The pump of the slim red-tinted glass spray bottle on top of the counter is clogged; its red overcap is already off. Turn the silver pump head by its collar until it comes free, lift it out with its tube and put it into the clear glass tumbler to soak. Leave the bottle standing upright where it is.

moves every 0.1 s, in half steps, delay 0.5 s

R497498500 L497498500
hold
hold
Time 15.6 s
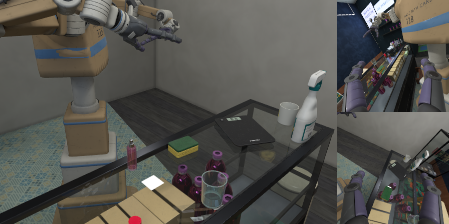C526 R493548466563550559577467445126t500426646i500574647e393523411 L486569585469507405412537531126t500575646i500426647e448544667

R496496502
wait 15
R498498503
R501498506497498500500
R501498511496492499500
R504500518493488500500
R506500528490484500500e543480487
R509502537488478499500e555474487
R511504549488472499500e569476485
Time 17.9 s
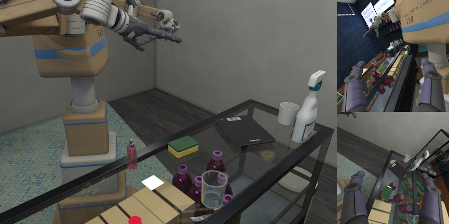C526 R493547466563550559577467445126t500426646i500574647e393523411 L486569585469507405412537531126t500575646i500426647e448544667

R509506557490468500500e582486485
R507506566493466500500e591494487
R506508575497462498500e600510488
R503508585502460497500e608522494
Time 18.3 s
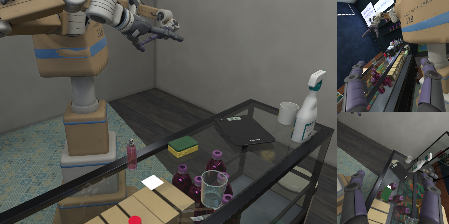C526 R494548471557554562582464455126t500426646i500574647e402519408 L486569585469507405412537531126t500575646i500426647e448544667

R497506589510460497500e606540500 L496498502
R493502588518460496500e601560510
R490498588525462497500e596578516
R491492581532468497500e583600523 Le501500496
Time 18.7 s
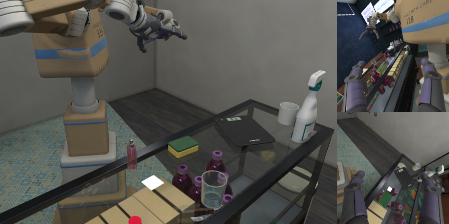C526 R497550484541558570590462479126t500426646i500574647e421518405 L486569585469507405412537531126t500575646i500426647e448544667

R492488570540476498500e562620530
R501488548546486500500e535636537
R508488526550496501500e509642545
R518494503552506505500e478648551
